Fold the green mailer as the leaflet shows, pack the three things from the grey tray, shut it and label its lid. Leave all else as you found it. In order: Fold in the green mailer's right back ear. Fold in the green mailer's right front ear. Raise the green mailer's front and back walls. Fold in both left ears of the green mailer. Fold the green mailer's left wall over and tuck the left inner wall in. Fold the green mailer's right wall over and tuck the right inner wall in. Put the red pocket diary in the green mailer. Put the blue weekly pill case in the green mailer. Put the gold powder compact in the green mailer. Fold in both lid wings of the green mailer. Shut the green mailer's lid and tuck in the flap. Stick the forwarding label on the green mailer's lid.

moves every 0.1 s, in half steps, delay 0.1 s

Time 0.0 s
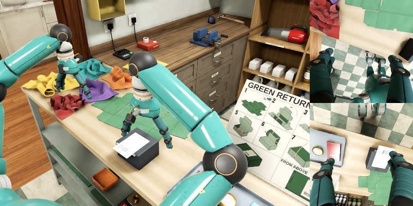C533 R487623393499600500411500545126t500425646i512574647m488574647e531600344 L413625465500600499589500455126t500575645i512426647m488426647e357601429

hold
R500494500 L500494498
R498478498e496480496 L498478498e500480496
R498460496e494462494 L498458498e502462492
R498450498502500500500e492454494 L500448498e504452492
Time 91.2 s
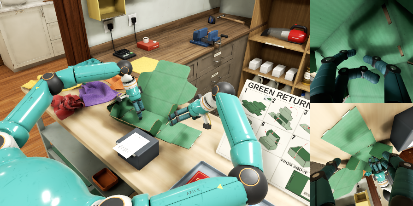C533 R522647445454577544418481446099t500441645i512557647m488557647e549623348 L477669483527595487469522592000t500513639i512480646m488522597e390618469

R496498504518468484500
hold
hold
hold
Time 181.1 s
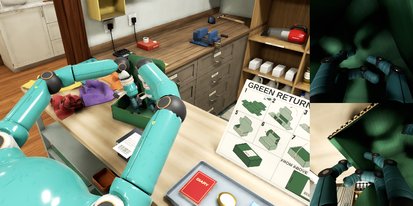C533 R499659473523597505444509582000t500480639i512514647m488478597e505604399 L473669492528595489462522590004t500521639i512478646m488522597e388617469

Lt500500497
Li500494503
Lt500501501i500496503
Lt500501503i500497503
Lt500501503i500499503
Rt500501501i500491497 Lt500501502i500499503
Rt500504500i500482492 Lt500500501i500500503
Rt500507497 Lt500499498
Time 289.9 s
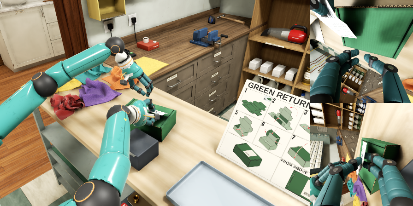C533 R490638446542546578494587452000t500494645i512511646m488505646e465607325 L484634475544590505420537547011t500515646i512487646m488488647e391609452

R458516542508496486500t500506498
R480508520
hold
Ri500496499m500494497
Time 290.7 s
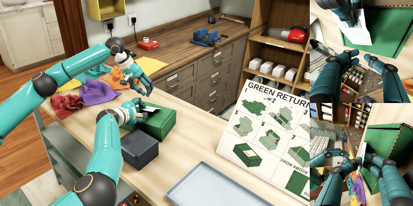C533 R482641454544538581503590457000t500494645i512511646m488505646e462611332 L484634475544590505420537547010t500515646i512487646m488488647e391609452

R502532524488526490500
R500526508
R504516498
hold
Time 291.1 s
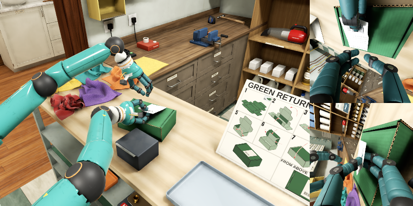C533 R484647458559540570501586449000t500494645i512511646m488505646e454613343 L484634475544590505420537547010t500515646i512487646m488488647e391609453

L498500500
hold
L500500500
R498500500
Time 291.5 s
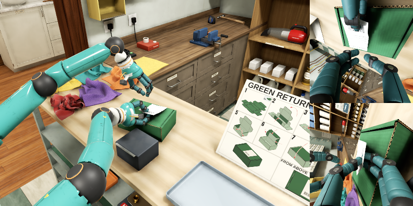C533 R484647458559540570501586449000t500494645i512511646m488505646e454614343 L483634475544590505420537547010t500515646i512487646m488488647e391609453

R494500502502502502500
R488500504506504506500
R484500504506504508500
R486500502506504508500
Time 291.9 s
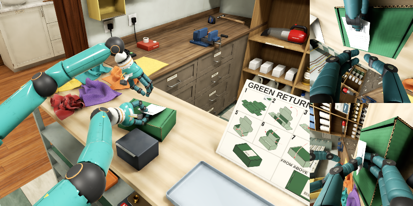C533 R483647458559540570499587451000t500494645i512511646m488505646e454614343 L484634475544590505420537547010t500515646i512487646m488488647e391609453

R492500500
R496500500
hold
hold
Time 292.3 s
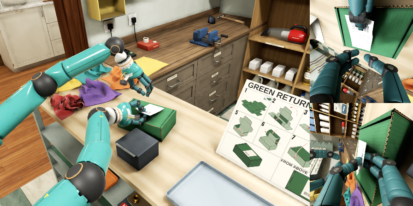C533 R481647458559540570495588454000t500494645i512511646m488505646e453614343 L484634475544590505420537547010t500515646i512487646m488488647e391609453

L514512500488482500500
L528526500478464500500
L536532500474456500500
L536532502474458500500
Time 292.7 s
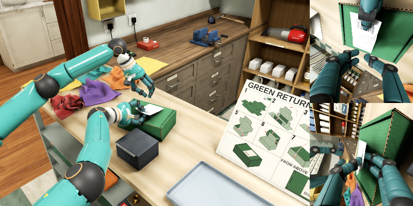C533 R481647458559540570495588454000t500494645i512511646m488505646e453614344 L486637475543590504415540533010t500515646i512487646m488488647e395610450

R500500500 L530538502476462500500
L524546500482468500500
L514540502490482500500
L506530502
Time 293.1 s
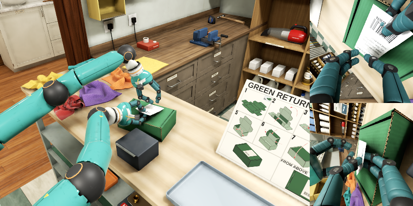C533 R481647458559540570495588454000t500494645i512511646m488505646e453614344 L493646475542591500409542501010t500515646i512487646m488488647e404614443

L502524500
L500522500500500500500
L500518500
L502514500
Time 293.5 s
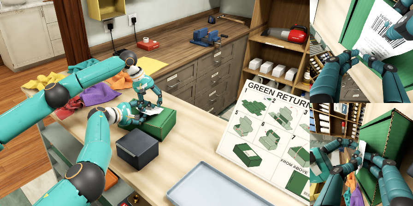C533 R481647458559540570495588454000t500494645i512511646m488505646e453614344 L493650475542591500409542498007t500511644i512487646m488488647e403617445

Lt500505502
Lt500506503
Lt500507503
L504514500t500508504e496502502
